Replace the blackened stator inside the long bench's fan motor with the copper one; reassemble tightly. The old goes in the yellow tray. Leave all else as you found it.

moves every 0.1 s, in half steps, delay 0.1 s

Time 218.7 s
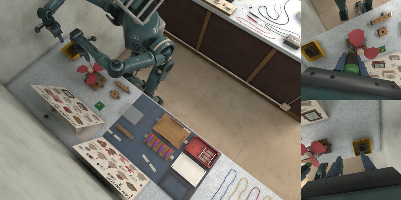C567 R351790481500600500424500565056e377749550 L398800452500600500514500401029e454756403

hold
hold
L498498499502486499500
L498494499500464500500
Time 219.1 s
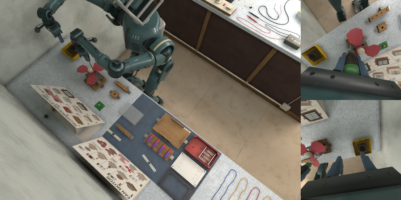C567 R351790481500600500424500565056e377749550 L398800452500600500516500401029e454756403

L500494500500428500500
L500498500498398501500e504484501
L500500500500382500500
L498500501500378500500
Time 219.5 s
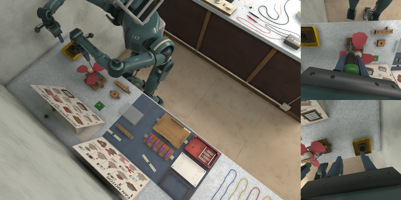C567 R351790481500600500424500565056e377749550 L398799452500600500573500432029e455754404

L498500501500378500500e505482503
L500498500498378501500
L500498500498378501500
L500500500500378500500e503484503
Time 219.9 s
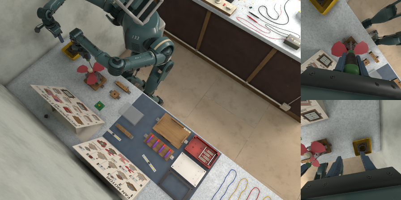C567 R351790481500600500424500565056e377749550 L398799452500600500599500515029e455751404

L498500499500378500500
L498498499500378500500
L500500500500378500500e505480505
L500500500498378501500
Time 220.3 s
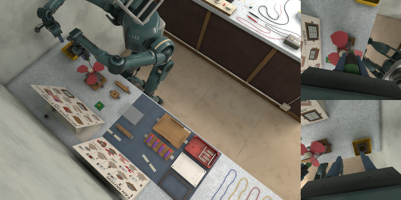C567 R351790481500600500424500565056e377749550 L397799452500600500550500587029e456747405

L501500498498378501500e508476506
L499500498500378500500
L499498498501378502500e508476506
L500498500501378502500
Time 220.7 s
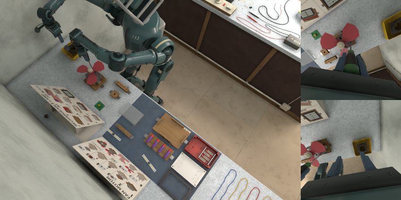C567 R351790481500600500424500565056e377749550 L397799451500600500464500593029e458742407

L502500499500378500500e509472510
L502500499500378500500
L500498500500378500500
L502500501500382500500e508474516
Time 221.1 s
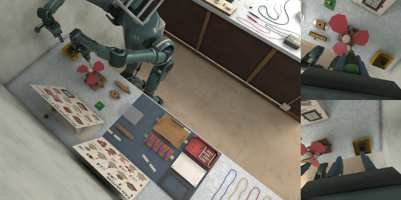C567 R351790481500600500424500565056e377749550 L398799451500600500405500530029e459737409

L502504499500400500500
L502506499498432501500
L500506500500506500500
L498504501500578500500e493518489
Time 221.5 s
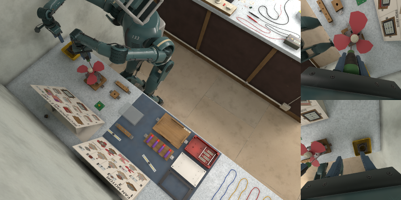C567 R351790481500600500424500565056e377749550 L398800451500600500401500488029e460735410

L498504499500612500500
L498504499502620499500e492526486
L498504499502620499500
L498504501500620500500
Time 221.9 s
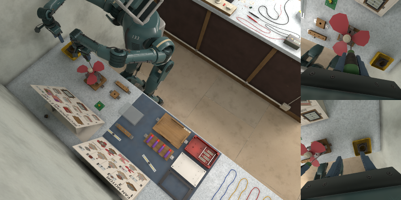C567 R351790481500600500424500565056e377749550 L398800451500600500424500565029e458740408

L498504501500620500500e493526489
L498504501500620500500
L500504500502622499500e494522491
L500504500502622499500
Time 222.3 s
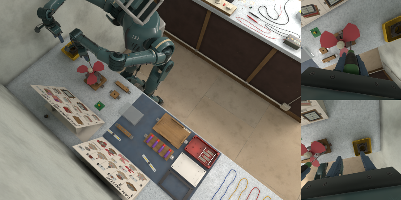C567 R351790481500600500424500565056e377749550 L398800451500600500500500600029e457745406

L500504500502622499500
L500504500500620500500e494522493
L500504500500620500500
L500504500500614500500e497516495
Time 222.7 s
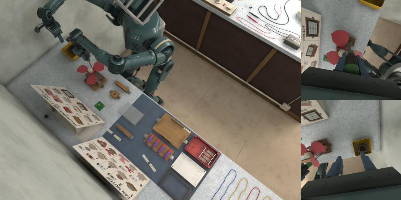C567 R351790481500600500424500565056e377749550 L398800452500600500576500565029e456749405

L500504500500574500500
L500504500500532500500
hold
hold
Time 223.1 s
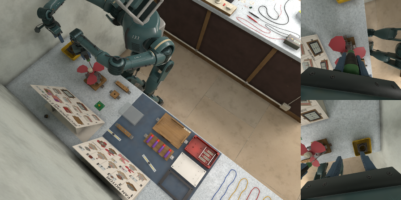C567 R351790481500600500424500565056e377749550 L398800452500600500592500539029e456750404

L500492500500494500500
L498482499500476500500
L496476499500438500500
L493482498500402500500e503478512
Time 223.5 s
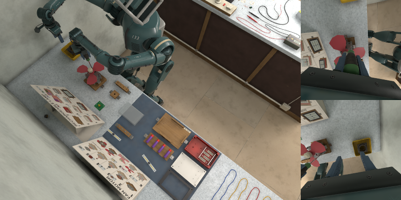C567 R351790481500600500424500565056e377749550 L397797452500600500582500558029e456748405

L480492493500386500500e502478516
L468498488500382500500e495486522
L463500477500382500500e493492520
L462500466498382501500e496494516
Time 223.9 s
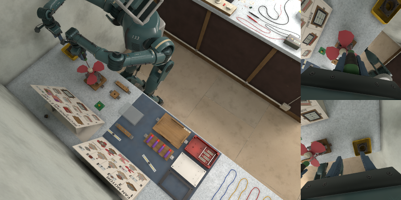C567 R351790481500600500424500565056e377749550 L392796449500600500510500599029e455745409

L471498460499382502500e500494506
L481498458499382502500e504492499
L490500463500382500500e507490496
L497500474500382500500e507486496
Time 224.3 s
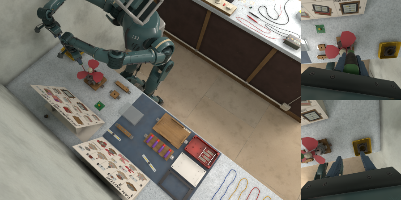C567 R351790481500600500424500565056e377749550 L387796440500600500431500572029e455744410

L501502487498382501500e508484500
L501504498498384501500e505484505
L502508501500384500500
L502510499500390500500
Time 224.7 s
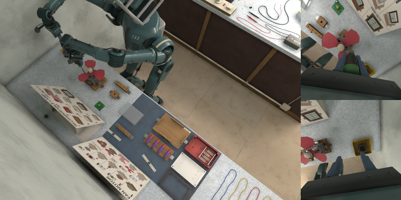C567 R351790481500600500424500565056e377749550 L387797439500600500400500494029e456741410

L500512500500428500500
L500512500e501496504
L500508500
hold
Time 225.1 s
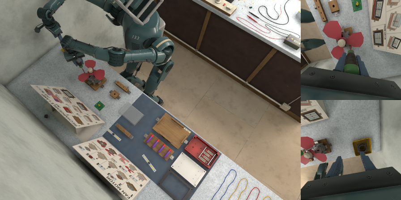C567 R351790481500600500424500565056e377749550 L387799439500600500407500463029e457740411

hold
L500504500500546500500
L498504501500592500500
L498504501500612500500e497518490
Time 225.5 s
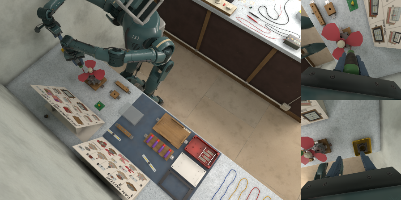C567 R351790481500600500424500565056e377749550 L387799439500600500400500495029e456742410

L498502501502614499500
L498502501502614499500e497518490
L498502499502614499500
L500502500502614501500e497514490
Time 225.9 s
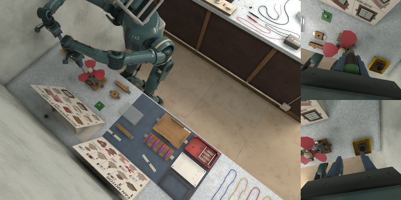C567 R351790481500600500424500565056e377749550 L387799439500600500428500570029e455745408

L500502500501614502500
L498502501500614500500
L498502501500614500500e495512497
L498502501502612499500
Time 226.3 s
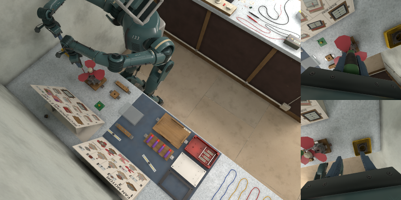C567 R351790481500600500424500565056e377749550 L387799439500600500504500600029e455748407

L500502500502612499500
L500502500500612500500e499510496
L500502500500614500500
L500502500500614500500
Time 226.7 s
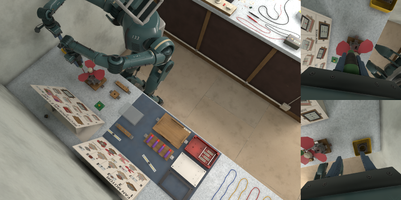C567 R351790481500600500424500565056e377749550 L387799439500600500576500565029e454751407

L500502500500612500500e499510496
L500502500502612499500
L500502500502612499500
L500502500500614500500e498508499
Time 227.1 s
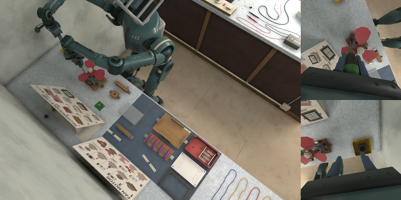C567 R351790481500600500424500565056e377749550 L387799439500600500599500488029e454753406

L500502500500614500500
L500502500500612500500
L500502500500612500500e499506498
L499502498502614499500
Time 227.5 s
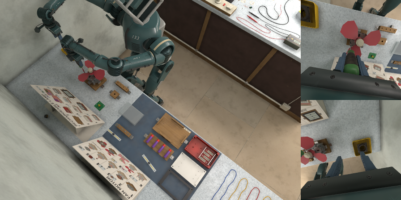C567 R351790481500600500424500565056e377749550 L387799439500600500558500419029e453755406

L499502498502606499500
L499502498501566502500
L500502500501524502500
L500502500500504500500
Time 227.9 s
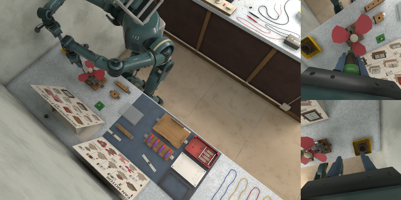C567 R351790481500600500424500565056e377749550 L387799439500600500511500401029e453756405

hold
hold
L500498500500484500500e502490501
L500494500500462500500
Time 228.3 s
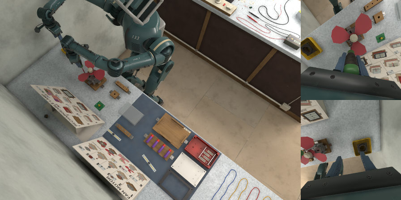C567 R351790481500600500424500565056e377749550 L387799439500600500515500401029e453756405

L500494500500428500500
L498496501498396501500
L498498501498380501500e503486503
L500500500498378501500
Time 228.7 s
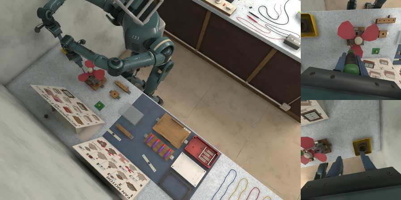C567 R351790481500600500424500565056e377749550 L387798439500600500574500432029e453754406

L500500500500378500500
L500500500500378500500e502490501
L498500501500378500500
L498498501498378501500
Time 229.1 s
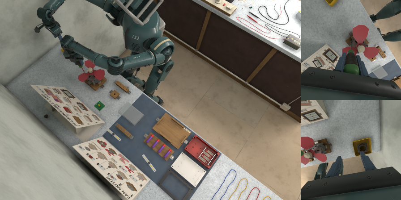C567 R351790481500600500424500565056e377749550 L387798439500600500599500515029e454752406

L500500500500378500500e503486503
L500500500500378500500
L499498498498378501500
L500500500498378501500e503486505
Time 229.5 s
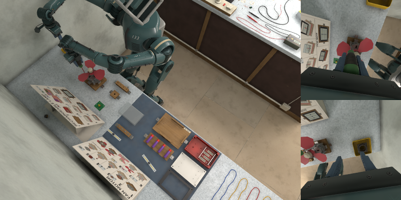C567 R351790481500600500424500565056e377749550 L387798439500600500550500587029e454750407

L500500500500378500500
L502498499500378500500
L500498500501378502500e505484503
L499500498498378501500
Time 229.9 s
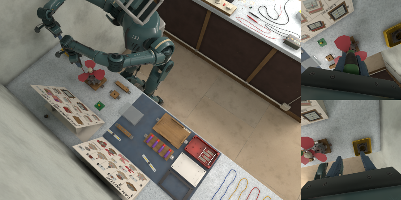C567 R351790481500600500424500565056e377749550 L387798439500600500464500593029e455747408

L501500498500378500500e504480507
L502500499500378500500
L502498499498376501500
L501500502500380500500e504482509
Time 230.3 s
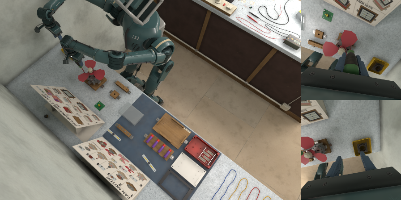C567 R351790481500600500424500565056e377749550 L387798439500600500404500529029e456743409

L500504500501400502500
L500506500500434500500
L500506500500508500500
L498504501500580500500e498512494
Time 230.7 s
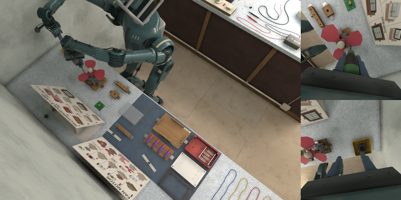C567 R351790481500600500424500565056e377749550 L387799439500600500401500488029e456742410

L500504500500614500500
L498504501500622500500
L498504499502624499500e496516493
L498504499502624499500
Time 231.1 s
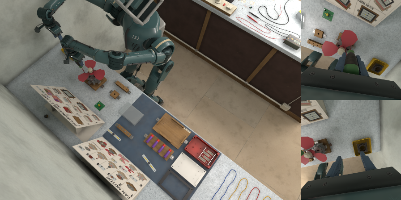C567 R351790481500600500424500565056e377749550 L387799439500600500425500567029e455745409

L498504501500624500500
L498504501500622500500e497516495
L500504500502622499500
L500504500502624501500
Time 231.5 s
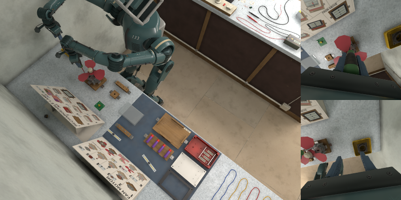C567 R351790481500600500424500565056e377749550 L387799439500600500504500600029e455748407

L500504500500624500500e498514494
L498504501500624500500
L500504500500624500500
L500504500502622499500e498512494
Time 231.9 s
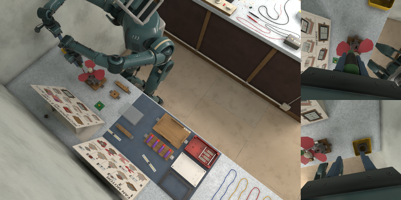C567 R351790481500600500424500565056e377749550 L387799439500600500580500560029e454751406

L500504500502622499500
L500504500502622499500
L500504500500624500500e501510496
L500504500502624499500
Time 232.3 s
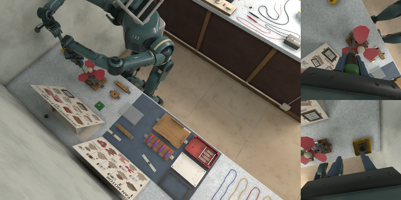C567 R351790481500600500424500565056e377749550 L387799439500600500597500476029e454753406

L500504500502622499500
L499504498502622499500e501508496
L499504498502622499500
L499504498502614501500
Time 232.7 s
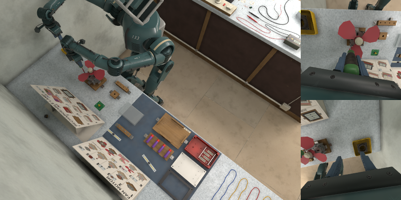C567 R351790481500600500424500565056e377749550 L387799439500600500543500410029e453755406

L500504500501574502500
L500502500500530500500
hold
hold
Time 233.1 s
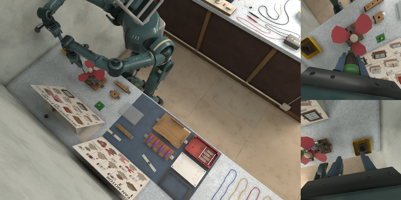C567 R351790481500600500424500565056e377749550 L387799439500600500511500401029e453756405

L500498500501484502500
L500494500501464502500
L500494500500430500500e502488501
L498496501500398500500
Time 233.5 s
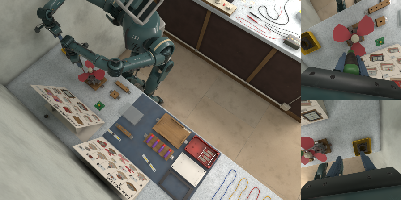C567 R351790481500600500424500565056e377749550 L387799439500600500538500408029e453755405

L498500501500380500500e501488504
L500500500498378501500
L500498500498378501500
L500498500500378500500e501486504
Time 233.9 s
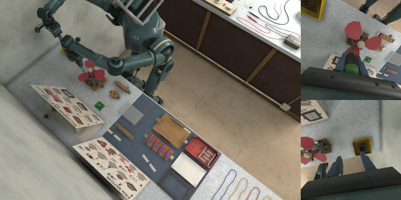C567 R351790481500600500424500565056e377749550 L387798439500600500596500471029e454753406

L498500501500378500500
L500500500500378500500
L500500500500378500500e503488503
L499498498500378500500
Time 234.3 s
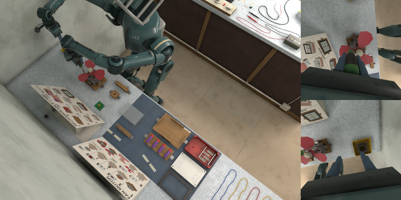C567 R351790481500600500424500565056e377749550 L387799439500600500583500556029e454751406

L499498498498378501500
L500500500500378500500e503486503
L500500500500376500500
L499500498500376500500
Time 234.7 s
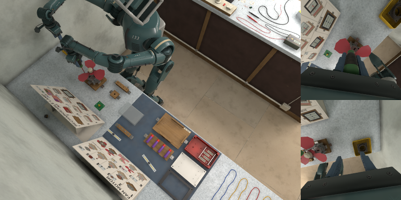C567 R351790481500600500424500565056e377749550 L387798439500600500507500600029e455748407

L500500500500378500500e503484505
L499500498498378501500
L502498499498378501500
L502500499500378500500e506482507
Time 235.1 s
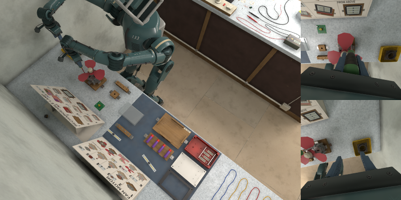C567 R351790481500600500424500565056e377749550 L387799439500600500427500568029e455745408

L500500500500378500500
L500500500501382502500
L500502500498400501500e506484507
L500506500500434500500
